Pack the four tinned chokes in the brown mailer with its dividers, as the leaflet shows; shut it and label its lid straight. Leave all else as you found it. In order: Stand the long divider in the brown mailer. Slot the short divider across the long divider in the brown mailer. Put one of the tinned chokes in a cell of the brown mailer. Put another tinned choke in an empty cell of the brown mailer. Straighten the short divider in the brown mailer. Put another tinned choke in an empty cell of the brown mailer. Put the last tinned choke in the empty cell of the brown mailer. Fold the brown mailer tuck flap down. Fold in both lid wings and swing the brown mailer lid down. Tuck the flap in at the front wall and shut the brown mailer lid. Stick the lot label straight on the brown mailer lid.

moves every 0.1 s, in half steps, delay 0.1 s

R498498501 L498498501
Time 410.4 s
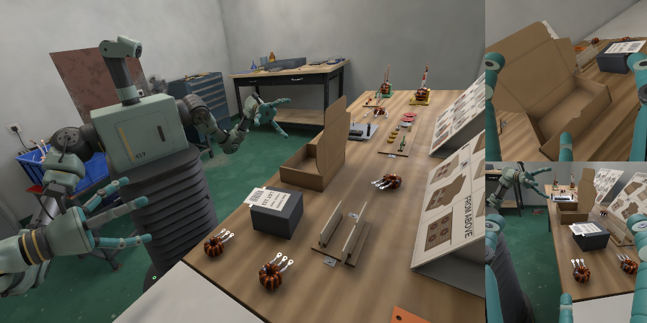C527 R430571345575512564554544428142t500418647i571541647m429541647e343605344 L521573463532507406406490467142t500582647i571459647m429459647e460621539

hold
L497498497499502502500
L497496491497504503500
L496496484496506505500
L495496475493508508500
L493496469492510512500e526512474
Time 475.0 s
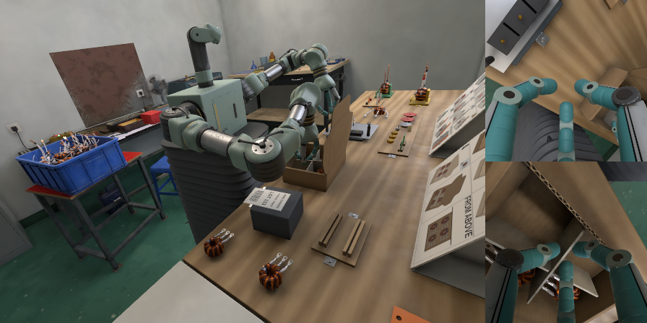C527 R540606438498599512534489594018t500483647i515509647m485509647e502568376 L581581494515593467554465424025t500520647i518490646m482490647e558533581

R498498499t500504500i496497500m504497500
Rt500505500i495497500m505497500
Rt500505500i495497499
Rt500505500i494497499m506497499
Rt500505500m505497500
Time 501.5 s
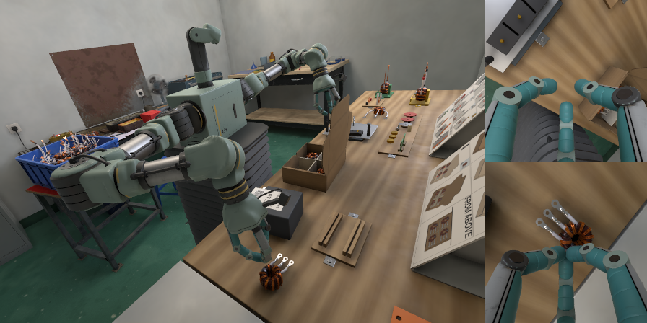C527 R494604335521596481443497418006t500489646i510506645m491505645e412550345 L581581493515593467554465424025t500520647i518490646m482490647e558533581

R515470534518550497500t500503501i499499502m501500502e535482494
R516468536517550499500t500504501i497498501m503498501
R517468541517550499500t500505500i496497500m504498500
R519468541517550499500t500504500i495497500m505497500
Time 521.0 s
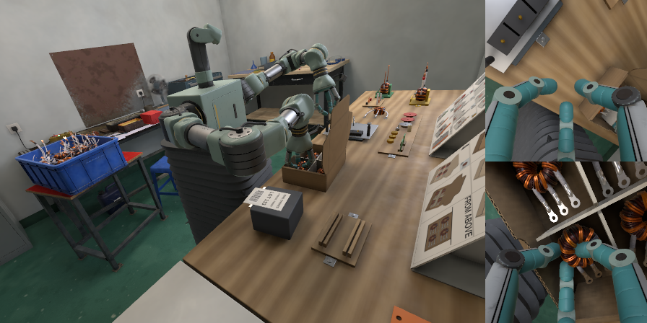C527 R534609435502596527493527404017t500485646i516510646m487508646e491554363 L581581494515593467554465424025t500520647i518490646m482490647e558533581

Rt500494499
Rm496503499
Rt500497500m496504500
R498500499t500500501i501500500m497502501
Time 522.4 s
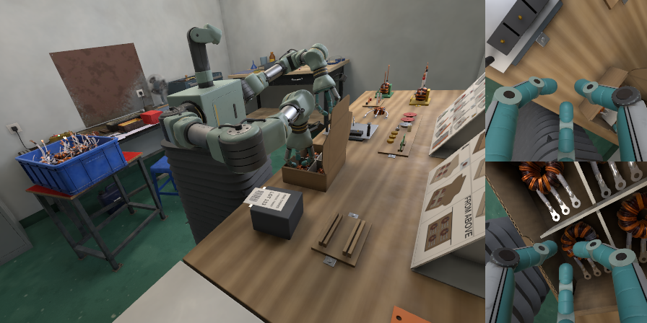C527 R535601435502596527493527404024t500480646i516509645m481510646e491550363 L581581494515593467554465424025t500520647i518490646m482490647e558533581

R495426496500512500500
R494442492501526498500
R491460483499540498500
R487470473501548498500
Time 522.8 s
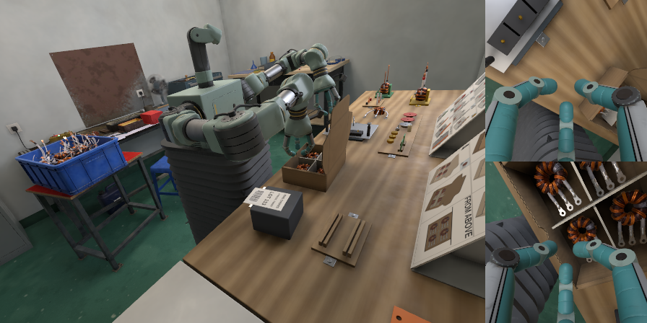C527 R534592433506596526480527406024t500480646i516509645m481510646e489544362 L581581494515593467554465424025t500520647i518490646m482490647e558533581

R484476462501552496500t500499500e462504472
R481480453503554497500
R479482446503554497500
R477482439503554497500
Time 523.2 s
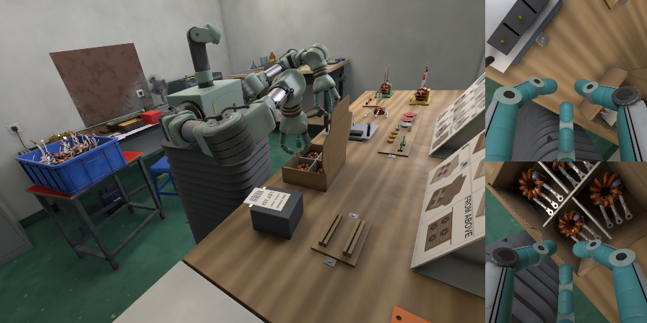C527 R532589426515596525455529415025t500479646i516509645m481510646e482544357 L581581494515593467554465424025t500520647i518490646m482490647e558533581

R475482436503554497500
R474482432506554495500
R475482430506554495500
R474484427507554496500
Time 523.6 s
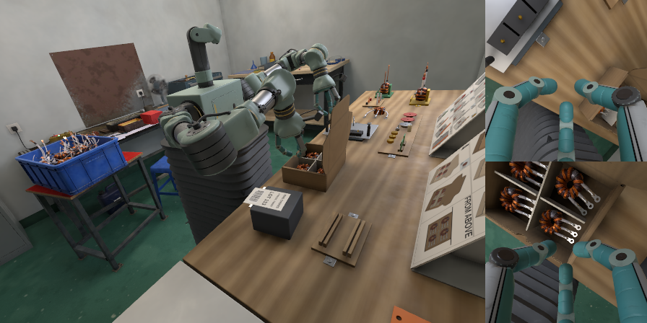C527 R529587417523595522436532430025t500479646i516509645m481510646e472545351 L581581494515593467554465424025t500520647i518490646m482490647e558533581

R474484427507554496500
R472484427509554497500
R471484429509554498500
R471484429509554498500
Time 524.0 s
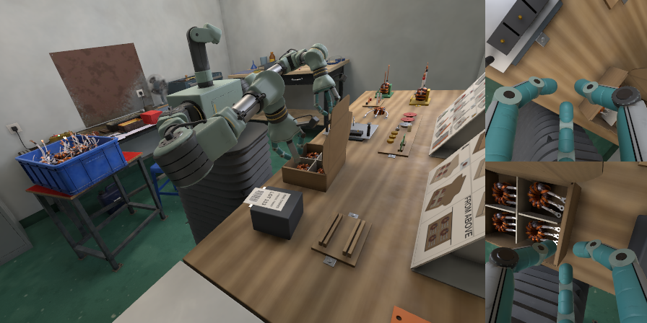C527 R525585404531593518418536456025t500479646i516509645m481510646e459546346 L581581494515593467554465424025t500520647i518490646m482490647e558533581

R473484431507554498500
R474484434506554500500
R471484435506554502500
R471484435506554502500
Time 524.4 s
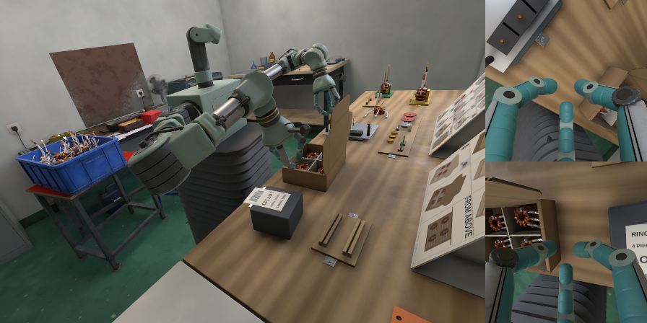C527 R522582394535593512409537483025t500479646i516509645m481510646e449547344 L581581493515593467554465424025t500520647i518490646m482490647e558533581

R469486435503554503500
R470488439503552503500
R478492456501538502500
hold
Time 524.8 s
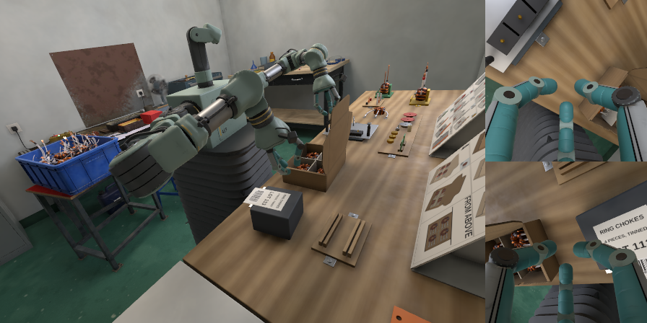C527 R518581385536593505407536506025t500479646i516509645m481510646e442546343 L581581493515593467554465424025t500520647i518490646m482490647e558533581

R493498489
R497498497
hold
hold
B499501499
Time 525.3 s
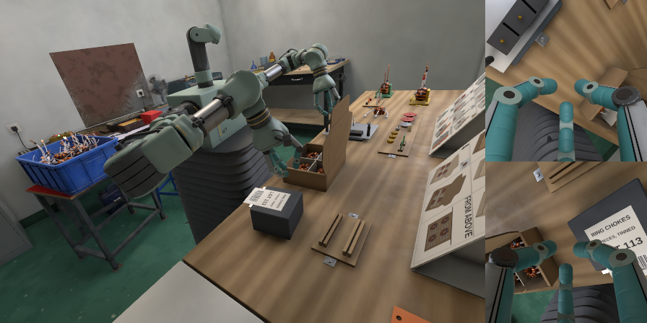C527 R517581384536593504407536509025t500479646i516509645m481510646e441546343 L581581493515593467554465424025t500520647i518490646m482490647e558533581

B495508490
B488521475
B481535458
B476545447
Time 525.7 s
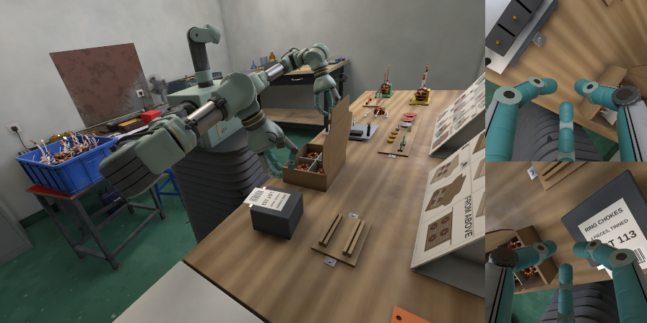C527 R511582387536593502408535516025t500479646i516509645m481510646e432546352 L581581492513594467549465420025t500520647i518490646m482490647e564533583

B474549443
B475546447
B480536458
B488521474
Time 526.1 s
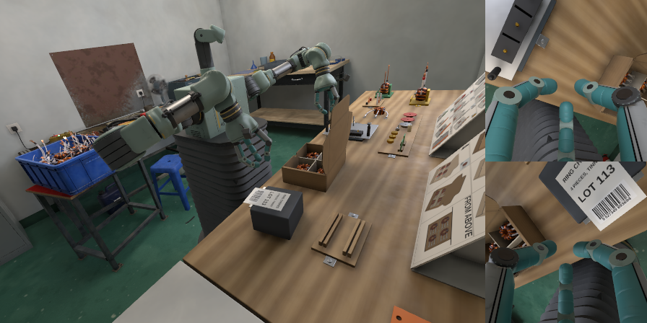C527 R497580403536593495411536528025t500479646i516509645m481510646e414546377 L583581497508593464537464414025t500520647i518490646m482490647e578533586

hold
hold
hold
hold
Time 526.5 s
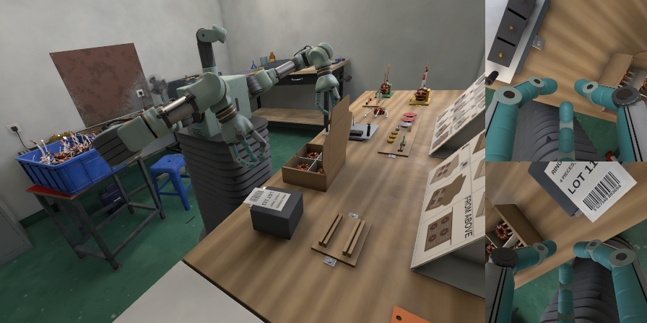C527 R495582401536593496412535531025t500479646i516509645m481510646e412546380 L583581494507594465536465413025t500520647i518490646m482490647e580533585

hold
hold
hold
hold
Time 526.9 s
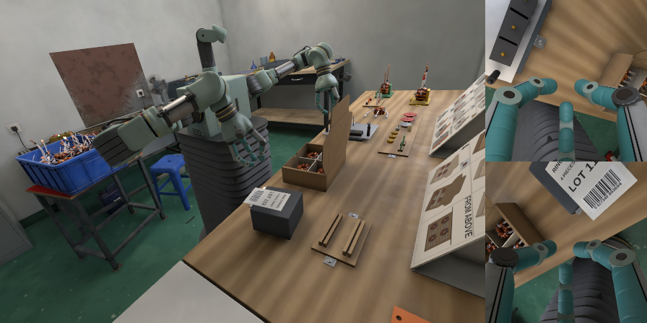C527 R496581403536593495412536530025t500479646i516509645m481510646e412546380 L583581495507593465536464414025t500520647i518490646m482490647e580533586

hold
hold
hold
hold
R523476507502490492500t500498500i504502501m499501500
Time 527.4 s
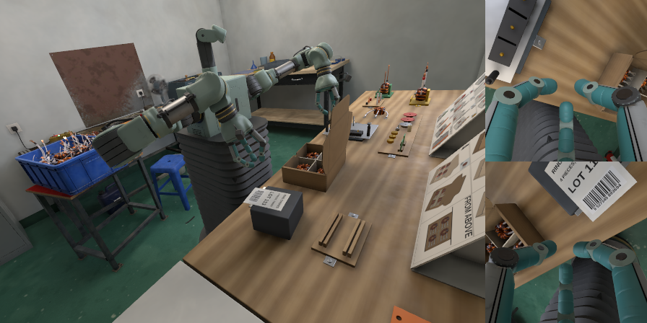C527 R496581402536593495412536530025t500479646i516509645m481510646e412546380 L583581495507593465536465414025t500520647i518490646m482490647e580533586

R549452510505478485500
R577428515507468477500
R592416519508462473500
R598408521507460471500
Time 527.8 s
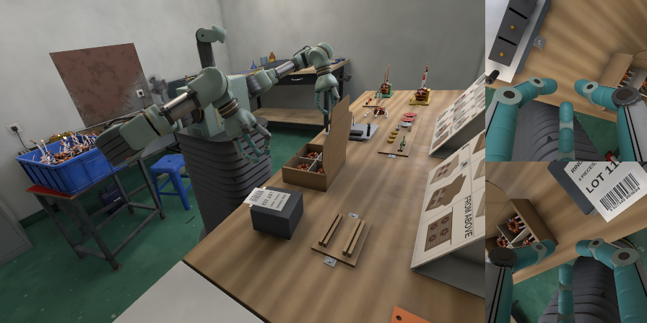C527 R505573404544590504412543519029t500477646i519511646m481511646e418545379 L583581495507593465536465414025t500520647i518490646m482490647e580533586

R601406524507460469500
R603404525505460468500
R605406525505460468500
R607410526505460468500
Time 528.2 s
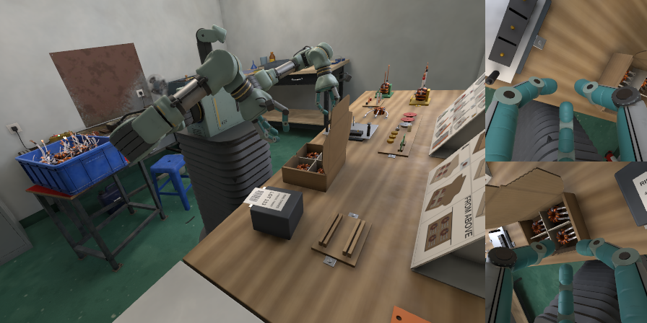C527 R522558408556581518417556502030t500477646i519511646m481511646e429542380 L583581495507593465536465414025t500520647i518490646m482490647e580533586

R607416528505460468500
R608424528507460469500
R610436529507458469500
R613452527509458469500
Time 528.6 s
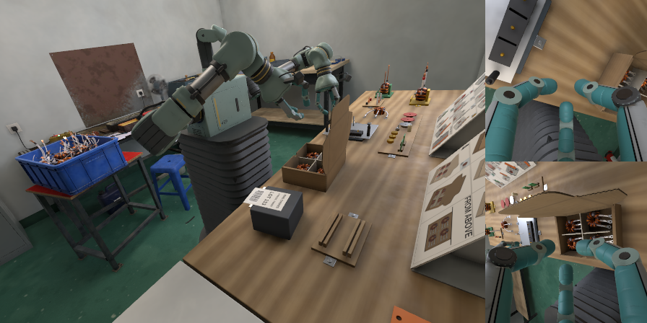C527 R537547412562572531427567489030t500477646i519511646m481511646e444541382 L583581495507593465536465414025t500520647i518490646m482490647e580533586

R613470526509458471500
R608488524510460474500
R596502520509464476500
R566506516507476483500
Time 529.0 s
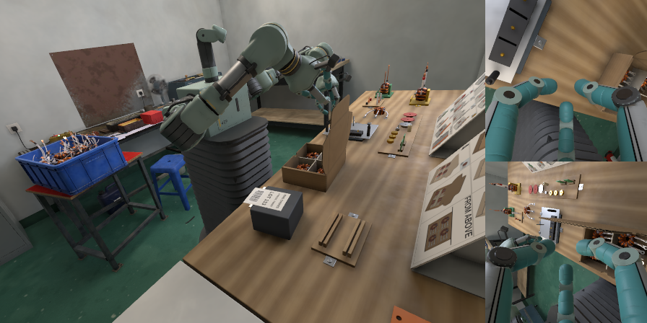C527 R555542417562561549441578478030t500477646i519511646m481511646e460544387 L583581495507593465536465414025t500520647i518490646m482490647e580533586

R535504508
R511500503502496494500
hold
hold
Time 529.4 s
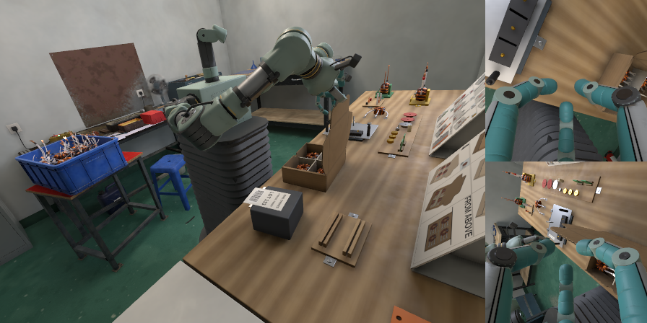C527 R562543419561556555448581475030t500477646i519511646m481511646e464545388 L583581495507593465536465414025t500520647i518490646m482490647e580533586

hold
R498512499
R499526496
R500538494
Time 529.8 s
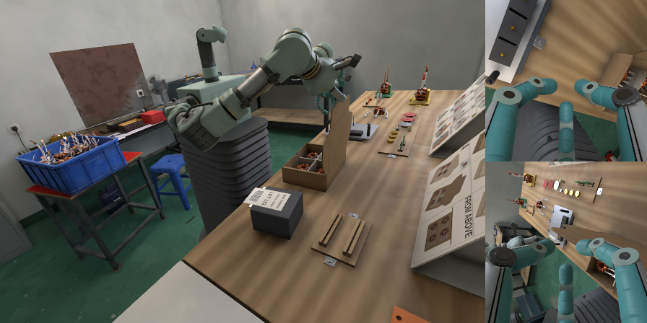C527 R562544419562556555448582475030t500477646i519511646m481511646e464547388 L583581495507593465536465414025t500520647i518490646m482490647e580533586

R502542492
R502542494
R502540494498500499500
R501530496
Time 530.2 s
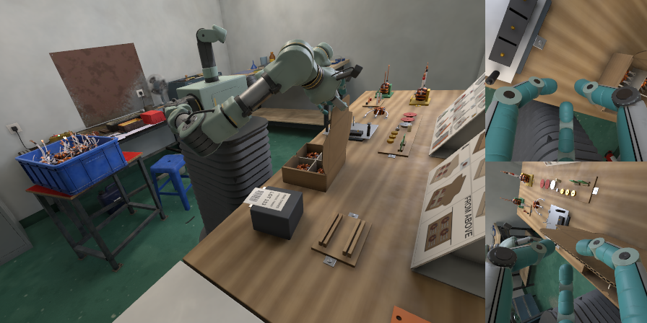C527 R563551417562556555448582475030t500477646i519511646m481511646e464551388 L583581495507593465536465414025t500520647i518490646m482490647e580533586

R499516498
hold
hold
hold
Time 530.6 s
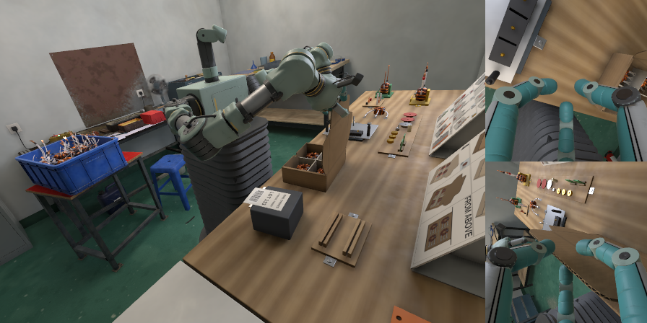C527 R563554417562556555448582474030t500477646i519511646m481511646e463552388 L583581495507593465536465414025t500520647i518490646m482490647e580533586

Rt500503500i497498500m503498500
Rt500504500i496498500m504498500
Rt500504500m504498500
Rt500504500i496498500m504498500
Rt500504500i496498500m504498500
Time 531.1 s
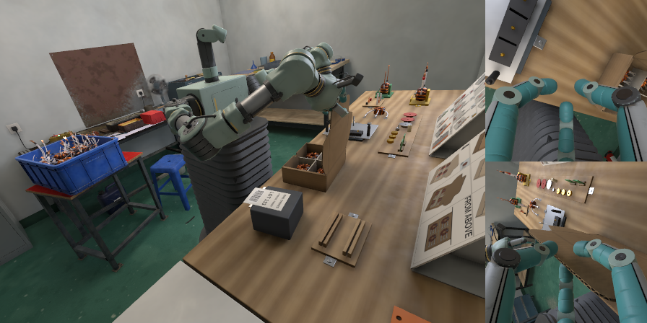C527 R563554417562556555448582475019t500482646i515509646m485509647e463552388 L583581495507593465536465414025t500520647i518490646m482490647e580533586

Rt500504500i496498500m504497500
Rt500504500i496498500m504497500
Rt500504500i496498500m504497500
Rt500505500i496497500m501500500
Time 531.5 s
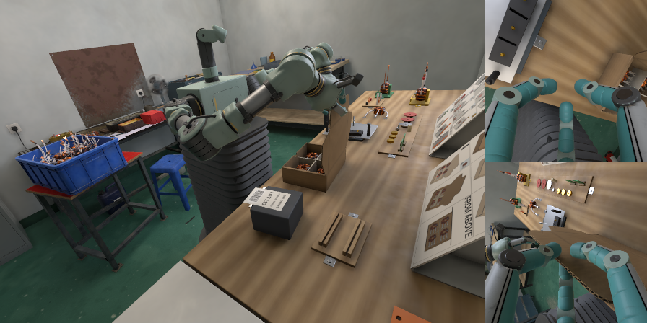C527 R563554417562556555448582475012t500485647i511507647m488507647e463552388 L583581495507593465536465414025t500520647i518490646m482490647e580533586

Rt500505500i496497500m500500499
Rt500506500i496497500
Rt500506499i495497500
Rt500506500
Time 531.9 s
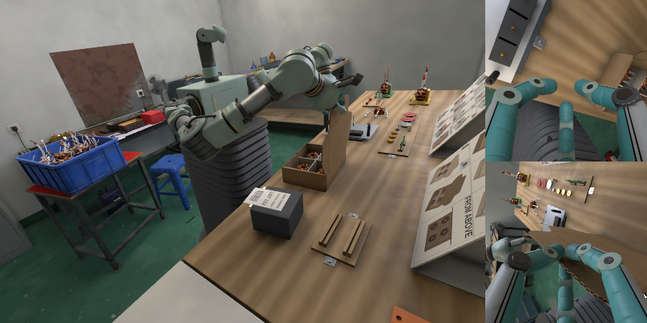C527 R563554417562556555448582475006t500490647i507504647m487507647e463552388 L583581495507593465536465414025t500520647i518490646m482490647e580533586

Rt500504498i496498498m505497498
Rt500509494i489494492m513493493
Rt500515490i483489486m520489488
Rt500516490i482489486m520489487
hold
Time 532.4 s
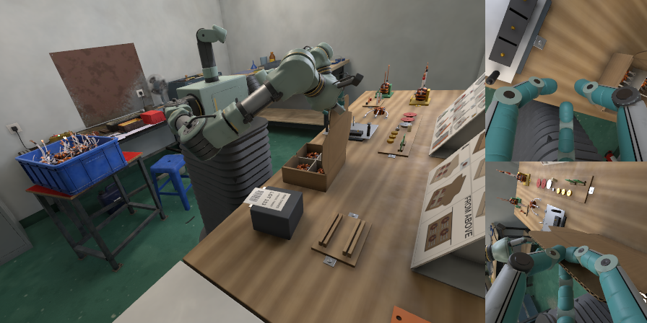C527 R563554417562556555448581475000t500493646i503503645m489506646e464552388 L583581495507593465536465414025t500520647i518490646m482490647e580533586

R494496500
R483498509496500493500
R467498519490500484500
R454500528484500476500
R450504533479500473500
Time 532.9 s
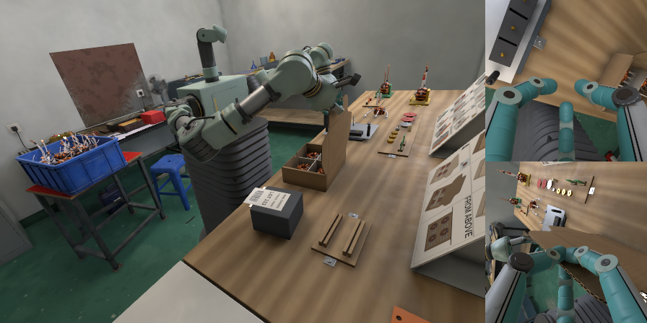C527 R560554419565555553453583471000t500493646i503503645m489506646e459555386 L583581495507593465536465414025t500520647i518490646m482490647e580533586

R453508530476500468500
R462512524474500463500
R475518515472498460500
R488520505472498460500
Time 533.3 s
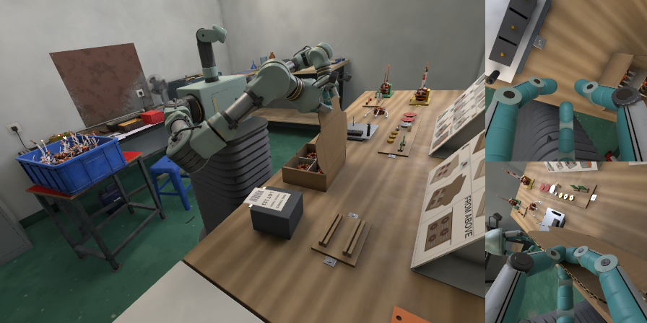C527 R555555423573550546466586462000t500493646i503503645m489505645e451561383 L583581495507593465536465414025t500520647i518490646m482490647e580533586

R501524496470498460500
R514528489470500460500i484490487
R522532484470500460500
R527538481470500460500
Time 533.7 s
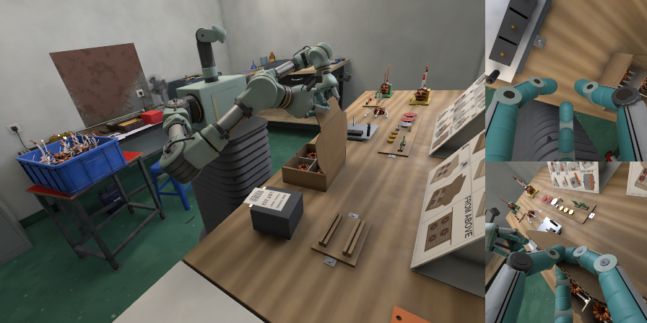C527 R555556422583539540485584448000t500491646i503502645m488501644e447568383 L583581495507593465536465414025t500520647i518490646m482490647e580533586

R525544480470500462500
R522546484470500462500
R519548485470500462500
R517548486470502460500
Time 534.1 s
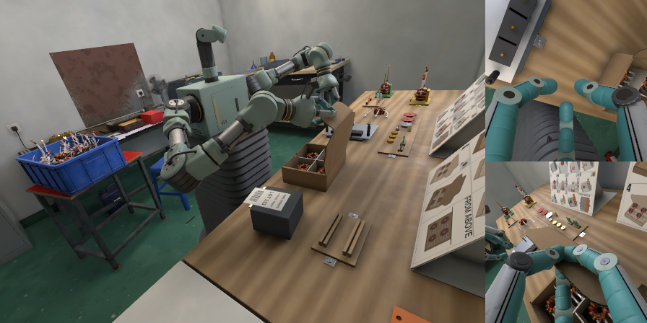C527 R559561420590527535502576435000t500491646i504501645m490502644e444577384 L583581495507593465536465414025t500520647i518490646m482490647e580533586

R514550488470502460500
R511552491472502460500
R511554491472500462500
R511554493474500467500
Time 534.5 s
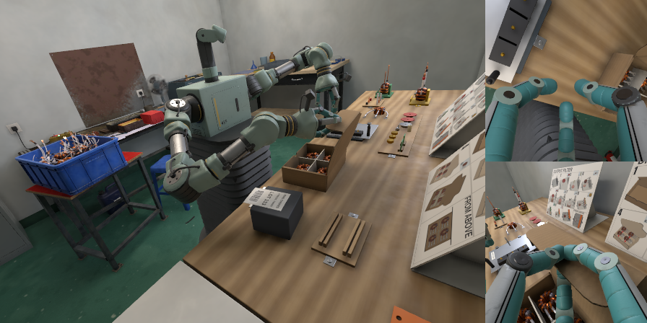C527 R562568418595509531519561423001t500491646i506500645m490503645e442588387 L583581495507593465536465414025t500520647i518490646m482490647e580533586

R508544494482500478500m517492489
R502528499
R494500505505498510500m517490488
R484474512517498526500
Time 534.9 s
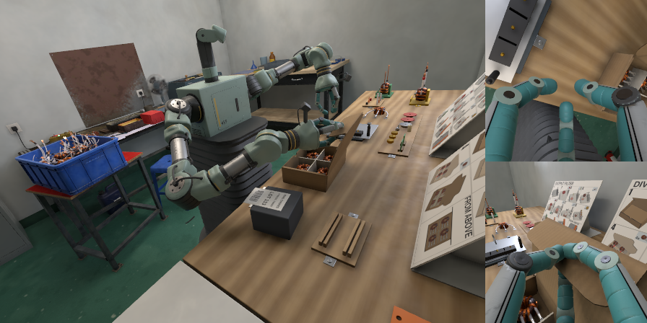C527 R563571417595501530525552419002t500491646i507499646m490504645e441592389 L583581495507593465536465414025t500520647i518490646m482490647e580533586

R478454516526498539500m517489488
R476448518529500542500
R481458513522502532500
hold
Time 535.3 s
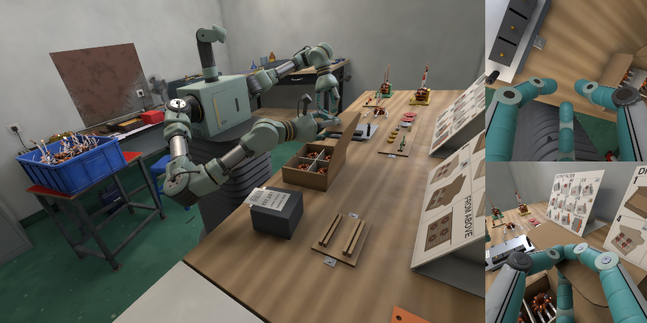C527 R560565419594514532516565426000t500492646i506501645m490503645e442584386 L583581495507593465536465414025t500520647i518490646m482490647e580533586

hold
hold
R498498499501500502500
hold
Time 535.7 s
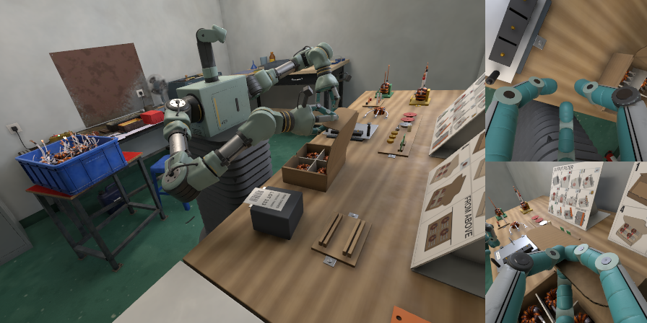C527 R559563420593518532512569428000t500492646i505501645m490503645e442582385 L583581495507593465536465414025t500520647i518490646m482490647e580533586

hold
Rt500512494i486493491m513493492 L506494485498506499500t500505500i503498500m497498500
Rt500504498i495498497m505498497 L517492472496510499500t500511500i509495500m491495500
Rt500499500i501500500m499500500 L525490459496514499500
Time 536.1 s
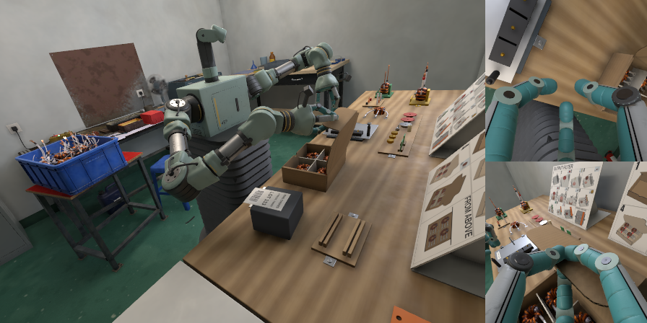C527 R559563420593518532511569429000t500492646i505501645m490503645e442582385 L583581494507593464535464413029t500523647i520489646m480489647e580533585

R495498503t500498500i502501500m498501500 L530490455496516499500i506496500m494496500
R484488512t500497500i503502500m498501500 L529490450494518498500
R468476522t500497499i503503500m497502500 L531490447492520500500
R458466529t500489500i513510501m489508501 L531488445492522498500
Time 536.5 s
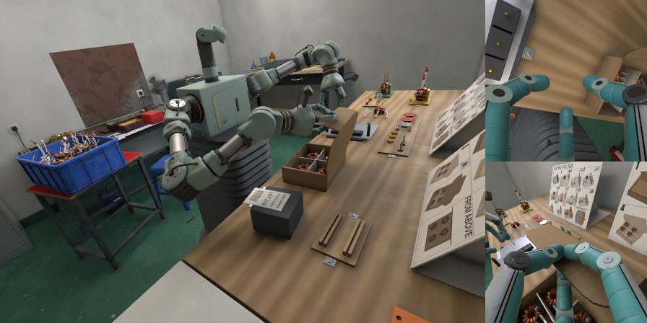C527 R558563421593519532511569429007t500488647i508503645m487505645e442581385 L589580486504592461526462411046t500531647i527484646m473484647e582532579

R450458529501500502500t500481500i519513501m483512501 L532488443492524498500
R444456504504504516500m487509501 L530488442492524498500
R438456469508508529500m494505501 L530490440492522498500
R433460430513510541500 L530490440490522497500
